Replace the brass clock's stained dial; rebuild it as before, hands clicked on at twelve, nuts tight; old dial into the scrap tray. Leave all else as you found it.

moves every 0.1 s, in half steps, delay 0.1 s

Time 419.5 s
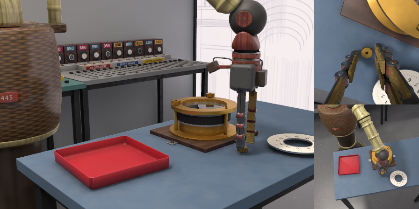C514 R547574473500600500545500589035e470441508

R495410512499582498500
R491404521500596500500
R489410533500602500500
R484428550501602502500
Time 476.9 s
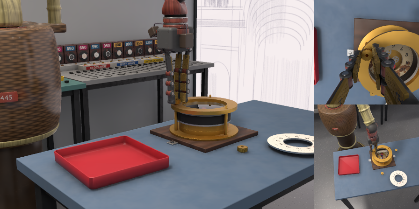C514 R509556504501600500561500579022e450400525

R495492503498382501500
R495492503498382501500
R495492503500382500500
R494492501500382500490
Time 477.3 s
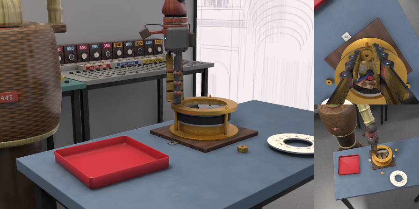C514 R509556504501600500479500598022e450400525

R494492501498382501500
R494492501498382501500
R494490501498382501500
R494490501500382500500
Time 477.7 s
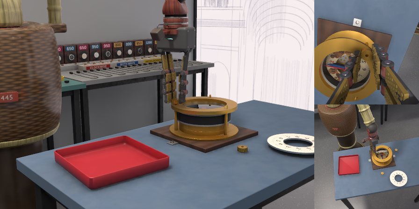C514 R509556504500600500412500548022e450400525

R494490501500388500500
R494490501498428501500
hold
hold
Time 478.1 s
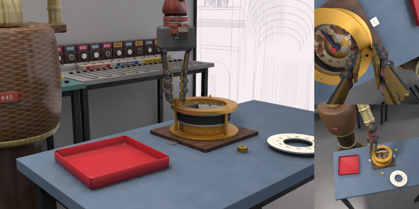C514 R509555504500600500403500477022e450399525

R496498500501500502500
hold
hold
R494490501
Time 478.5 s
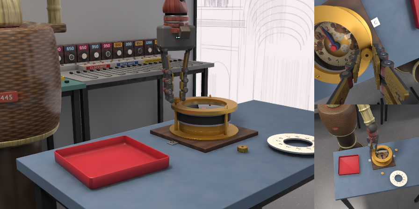C514 R509555504500600500403500474022e450400525

R495480498500508500500
R494468485500534500500
R496464468500564500500
R496474446500586500500
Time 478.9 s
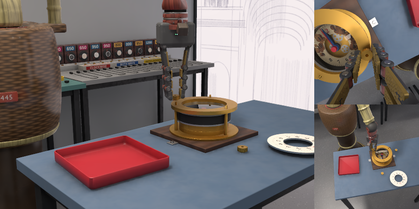C514 R509553504500600500402500479022e449398525

R496488425500598500500
R495498414500602500500
R493506415500602500500
R494516421498602501500
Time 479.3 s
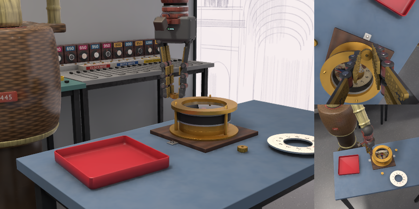C514 R508549489500600501414499550022e447398517

R493534429498602501500
R494548435497602499500
R494558439497602499500
R495564448497602499500
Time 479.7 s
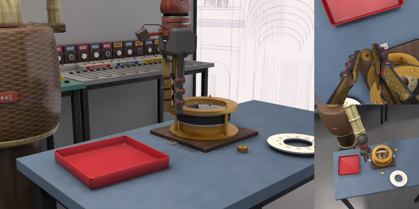C514 R507556473500600501471499596022e449406507

R494568460499598498500
R496564480499586498500
R496554493499570498500
R496536502497540499500
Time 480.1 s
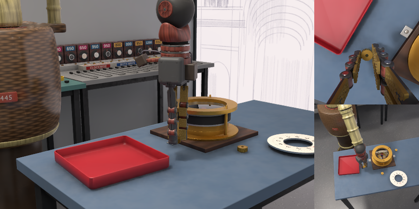C514 R507571464500600501540499592022e452418500

R496522502
R496512502500502500500
R496506502
R498500501
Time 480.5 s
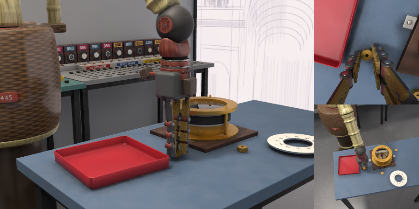C514 R507578464500600500556500583022e454423499

R498498501
hold
hold
R496496502499500498512
hold
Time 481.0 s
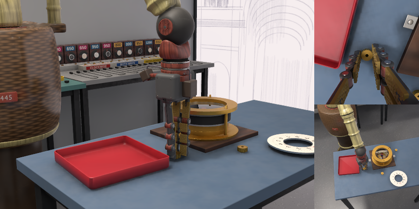C514 R507578464500600500556500583022e454424499

hold
hold
hold
hold
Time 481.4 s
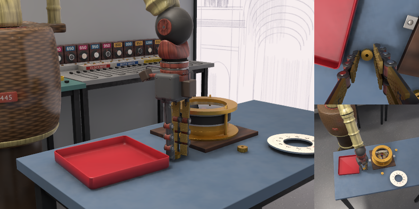C514 R507578464500600500556500583033e454424499

hold
hold
R498490501
R498484501
R498480501
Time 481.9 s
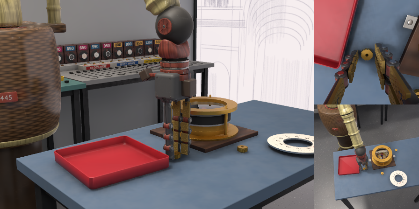C514 R507578464501600500556500583034e454423499

R496474502500500500513
R498450505500506500500
R500424513500512500500
R505408534500514500500
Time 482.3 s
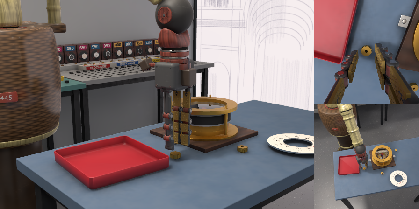C514 R507573464500600500557500582034e452419500

R508408557501516502500
R514418577501518502500
R517434586500518500500
R518462597500518500500
